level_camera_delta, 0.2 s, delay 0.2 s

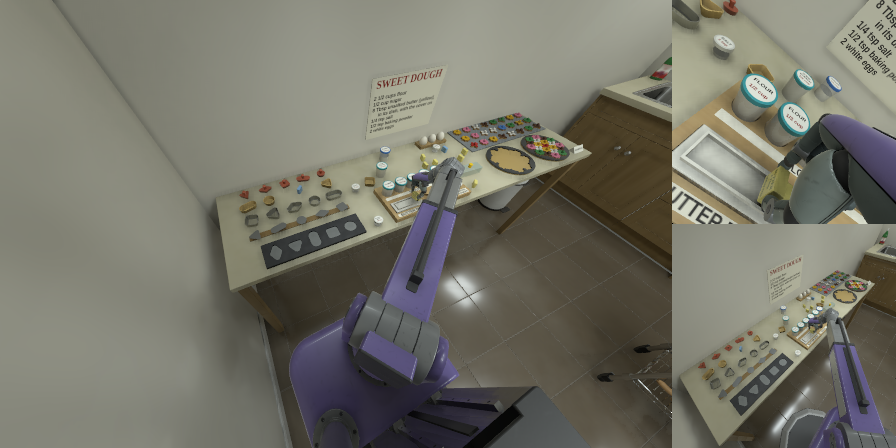R 361 733 720, 3 100 -6, -39 7 92, 11, tips 15 23 122, 15 66 123, 7 33 73, -8 29 66, -17 31 58. Base. Camera 811, 0 80 60, 100 0 0

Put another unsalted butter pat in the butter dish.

R502512502508501503489t500509498i501493498m500500500r500500499l501500501 B500500500
